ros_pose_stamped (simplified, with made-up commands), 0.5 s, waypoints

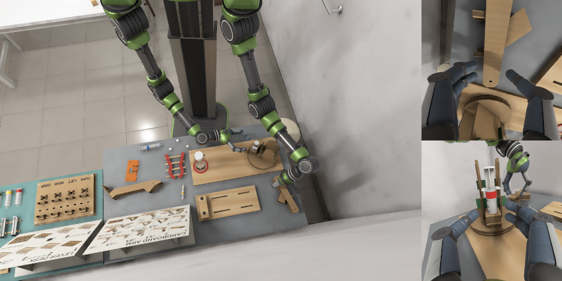R 398 306 893, 36 93 0, 93 -36 0, 45, tips 0 -32 146, 12 31 147, -12 31 147. L 592 495 859, 0 0 -100, 48 -88 0, 49, tips 0 34 145, 12 -33 146, -12 -33 146. Base. Camera 864 163 2096, -37 -3 -93, -6 100 -1
right_pose: {position: {x: 0.3984, y: 0.3059, z: 0.8931}, orientation: {x: -0.583, y: -0.402, z: -0.582, w: 0.399}}
right_gripper: {position: 0.0453}
right_thumb: {thumb_x: 0.0000, thumb_y: -0.0317, thumb_z: 0.1455}
right_index: {index_x: 0.0115, index_y: 0.0309, index_z: 0.1468}
right_middle: {middle_x: -0.0115, middle_y: 0.0306, middle_z: 0.1465}
left_pose: {position: {x: 0.5919, y: 0.4949, z: 0.8594}, orientation: {x: -0.969, y: -0.246, z: 0.001, w: 0.000}}
left_gripper: {position: 0.0494}
left_thumb: {thumb_x: 0.0000, thumb_y: 0.0337, thumb_z: 0.1451}
left_index: {index_x: 0.0115, index_y: -0.0329, index_z: 0.1464}
left_middle: {middle_x: -0.0115, middle_y: -0.0328, middle_z: 0.1465}
base: {forward: 0.0000, left: 0.0000, turn_left: 0.000}

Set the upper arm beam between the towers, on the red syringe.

right_pose: {position: {x: 0.3984, y: 0.3059, z: 0.8932}, orientation: {x: -0.583, y: -0.402, z: -0.582, w: 0.399}}
right_gripper: {position: 0.0451}
right_thumb: {thumb_x: 0.0000, thumb_y: -0.0318, thumb_z: 0.1455}
right_index: {index_x: 0.0115, index_y: 0.0311, index_z: 0.1470}
right_middle: {middle_x: -0.0115, middle_y: 0.0310, middle_z: 0.1467}
left_pose: {position: {x: 0.5919, y: 0.4946, z: 0.8485}, orientation: {x: -0.969, y: -0.246, z: 0.000, w: 0.001}}
left_gripper: {position: 0.0474}
left_thumb: {thumb_x: 0.0000, thumb_y: 0.0313, thumb_z: 0.1452}
left_index: {index_x: 0.0115, index_y: -0.0303, index_z: 0.1464}
left_middle: {middle_x: -0.0115, middle_y: -0.0303, middle_z: 0.1464}
base: {forward: 0.0000, left: 0.0001, turn_left: 0.000}
